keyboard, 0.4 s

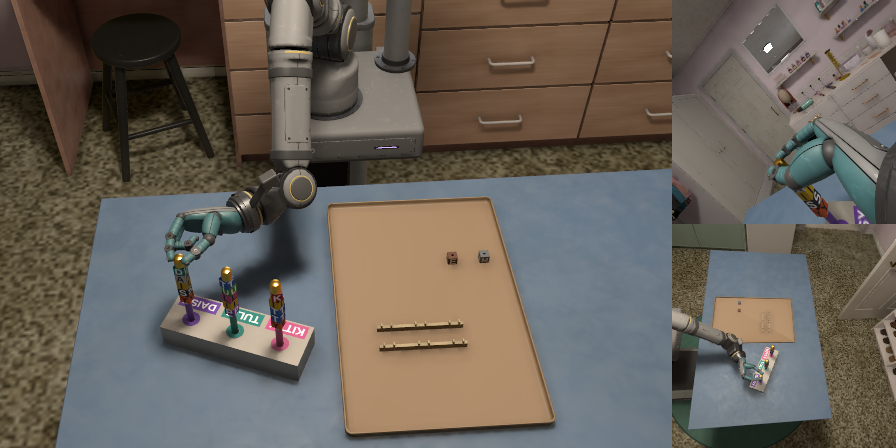R -220 831 751, -27 3 -96, -96 0 27, 3, tips 12 28 104, 13 50 105, 5 37 56. Base. Camera 1852, 0 71 70, 100 0 0

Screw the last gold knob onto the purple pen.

> d1 f1 e8 x3 middle 0 1 -3
